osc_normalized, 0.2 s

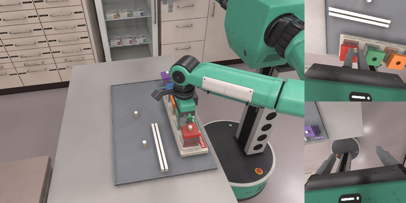R 416 -267 316, 0 0 -100, 0 -100 0, 110. L 520 363 136, 0 1 -100, -2 -100 -1, 13. Base. Camera 709 896 716, -12 -74 -66, -98 19 -3

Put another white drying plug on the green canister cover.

[0.000, 0.000, 0.000, 0.000, 0.000, 0.000, -1.00, -0.102, -0.244, -0.002, 0.000, 0.000, 0.000, 0.85, 0.000, 0.000, 0.000]
